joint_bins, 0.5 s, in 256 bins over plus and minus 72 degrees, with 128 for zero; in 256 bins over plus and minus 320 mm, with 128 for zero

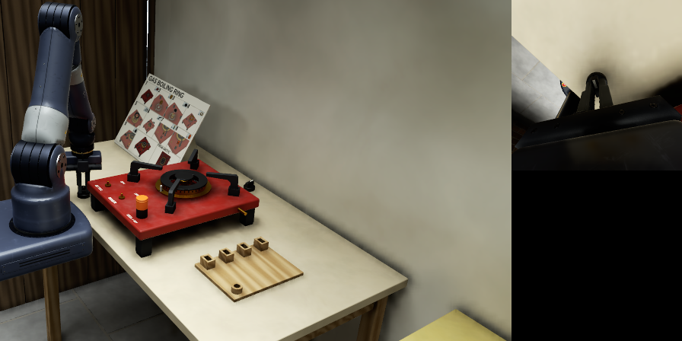R joints -47 34 119 0 27 -21, 268 220 26, 0 0 -100, 93 -37 0, 11. Torso joints 529. Base. Camera -394 -1350 870, 60 69 -41, 78 -62 9

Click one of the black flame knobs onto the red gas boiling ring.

134 101 128 128 156 163 0 128 128 128 128
